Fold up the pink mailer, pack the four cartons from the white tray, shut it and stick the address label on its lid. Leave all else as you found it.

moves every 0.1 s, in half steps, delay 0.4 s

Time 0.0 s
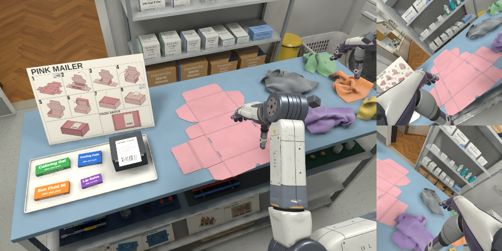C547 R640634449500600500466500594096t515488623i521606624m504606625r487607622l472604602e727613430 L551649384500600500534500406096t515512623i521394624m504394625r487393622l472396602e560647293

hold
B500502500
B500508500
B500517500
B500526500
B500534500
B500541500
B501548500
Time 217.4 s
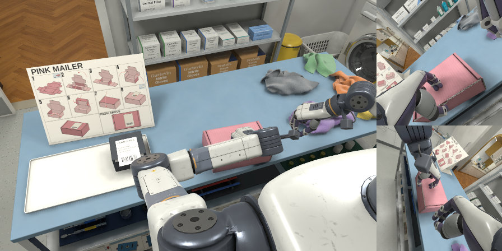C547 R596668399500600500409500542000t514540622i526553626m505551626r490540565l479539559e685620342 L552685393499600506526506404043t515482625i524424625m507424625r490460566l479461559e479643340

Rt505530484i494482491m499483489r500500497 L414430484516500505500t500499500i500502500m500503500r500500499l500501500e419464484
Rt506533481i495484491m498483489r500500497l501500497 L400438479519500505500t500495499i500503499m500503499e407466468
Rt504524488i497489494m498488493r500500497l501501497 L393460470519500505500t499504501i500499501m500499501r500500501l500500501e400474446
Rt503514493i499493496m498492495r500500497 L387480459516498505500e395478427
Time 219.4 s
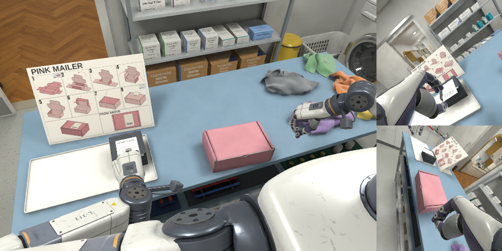C547 R596668399500600500409500542000t515545619i525547625m505548624r490542556l478542551e685620342 L462665360486587547527549417030t515475624i523431626m506430626r490460566l479461560e421599266

Rt504526488i496486493m499487491
Rt506535481i494482490m498482488r500500501l500499501
Rt504527485i495489493m497487491r500501497l500501498
Rt503518491i497494497m497491495r500501497
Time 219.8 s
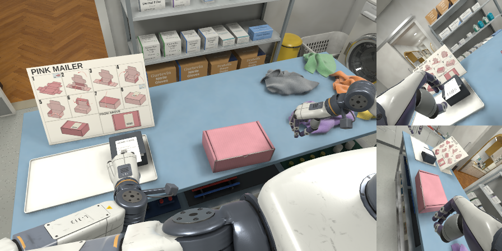C547 R596668399500600500409500542000t514537621i525551626m505550626r490542556l478542551e685620343 L459665360485587547526550417030t515475624i523431626m506430626r490460566l479461560e421596264

Rt502510495i499495498m496496498l500501498
Rt501501499i500499500m496499500r500501498l500501498 L498510504507500502500
Rt499492502i499504502m498503502r500501498 L494536515527498509500
Rt500491502m501504502r499500500l501500500 L491558525544498514500
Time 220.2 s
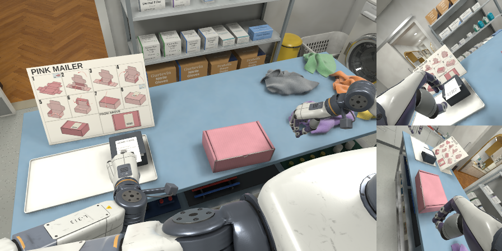C547 R596668399500600500409500542000t515545620i523547624m508548624r490543557l478541552e684620343 L459665360485587547526550417030t515475624i523431626m506430626r490460566l479461560e421596264

Rr500499502l501499502 L492568532549500515500
Rt501509497i499495498m500495497r500498504l501498504 L489568539545500513500e518594559
Rt503526489i496488494m499486492 L489568544538500513500
Rt505535480i495484490m499482487r500500501l500500501 L488558550531500511500
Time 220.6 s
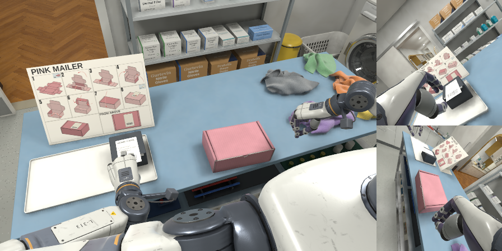C547 R596668399500600500409500542000t515541620i525550626m504549625r490544555l478543550e684620343 L458669362481580557525560424030t515475624i523431626m506430626r490460566l479461560e421600266

Rt504527485i496489494m497488492r500501497l500501498 L487542548521500507500
Rt503518490i497492496m497492495r500501497 L484524545511500504500
Rt502510494i503493497m497496498l500501498 L486512541504498502500
Rt501502498i505498499m497500500r500501498l500501498 L489506531
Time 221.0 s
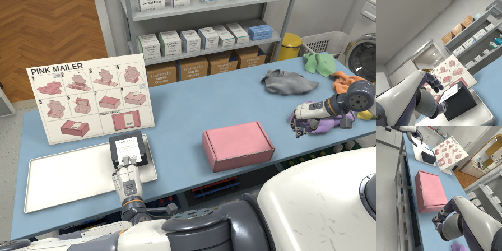C547 R596668399500600500409500542000t515543620i524546624m508547623r490542559l479541553e684620343 L456682371475557578518582446030t515475624i523431626m506430626r490460566l479461560e425619278

Rt499493501i501503501m497504502r499501498 L495500516500500500500
Rt499491503i500504502m500505503r499501500l501500500
Rr500499503l501499502
Rt501509497i498494498m500495497r500498504l501498504
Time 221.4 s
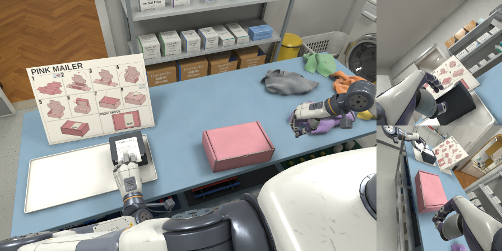C547 R596668399500600500409500542000t516544619i525548625m505547623r490543556l478542551e684620343 L453687380473550582516586452030t515475624i523431626m506430626r490460566l479461560e429628284

Rt504527488i495485493m499486491r500499503 Lt500496500i500506500m500504500
Rt505535480i494481489m499482487r500500501l500500501 Lt500494500i500507500m500506500
Rt504525487i495487493m497488492r500501497l500501498 Li500507499m500506500
Rt501517491i497492496m497492495r500501497 Lt500495500i500507499m500506500
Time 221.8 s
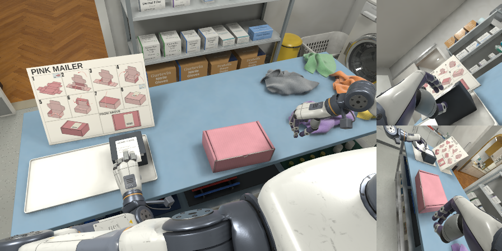C547 R596668399500600500409500542000t515537621i525552626m505551626r490543557l478542551e684620343 L453687381473550582516587452030t515475624i523431626m506430626r490460566l479461560e429628285

Rt500509495i501493497m497496498l500501498 Lt500496500i500506500m500506500
Rt499501499i502497500m497500501r500501498l500501498 Lt500496500i500505500m500506500
Rt498492502i500503502m498504503r500501498 Lt500495500i500505500m500506500
Rt498490503r500501500l501500500 Lt500495500i500501500m500506500
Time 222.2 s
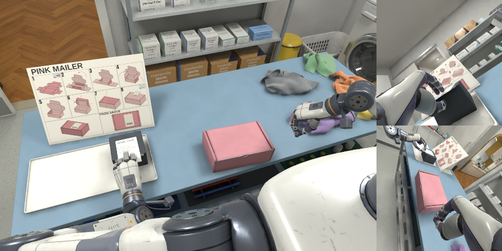C547 R596668399500600500409500542000t516545619i520550625m507547623r490542557l478541552e684620343 L453687381473550582516586452017t515470624i523439625m506437626r490460566l479461560e429628285

Rr500499502l501499502 L498502501t500495500m500501499
Rt501509497i498495498m500495497r500498504l501498504 Lt500495500
Rt504527488i496488494m499487492 Lt500498500i500502500m500503499
Rt506535480i495484491m498482488r500500501l500500501 Lt500496498i500505498m500506498r500500499l500500499
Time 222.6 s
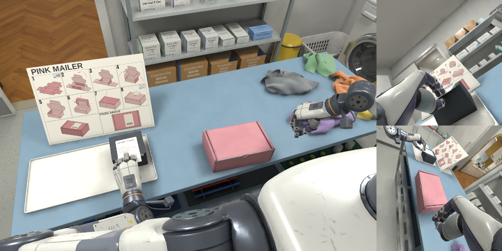C547 R596668399500600500409500542000t515541620i525551626m505549625r490543555l478543550e684620343 L453687381473550582516587452006t515464625i524444626m506443626r490460566l479461560e429628285

Rt504527485i496489494m497487492r500501498l500501498 Lt501492496i499507497m500508497r500500497l501500497
Rt503518490i498493496m497491494 Lt501492497i499506498
Rt502510495i502495498m497496498r500501498l500501498 Lm499507497r500500497l501499497
Rt501501499i503498500m497500500r499501498l500501498 Lr500500497
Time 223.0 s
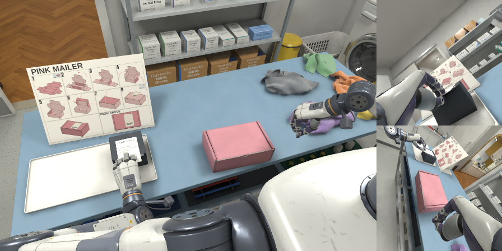C547 R596668399500600500409500542000t515543620i524545624m508547624r490542559l478541553e684620343 L452687381473550582516587453003t515462625i524443626m506443626r490460566l479461560e429628285

Rt499492501i500505502m498503502r499501498 Lt500495498r500500497l500500498
Rt499491502m500504502r500500499l501500500 Lr500500497l500500498
Rm500503501r500499502l501499502 L500500500
Rt501509497i498495498m499495497r500499504l501498504 L502484499500500500500r500499497l500499498
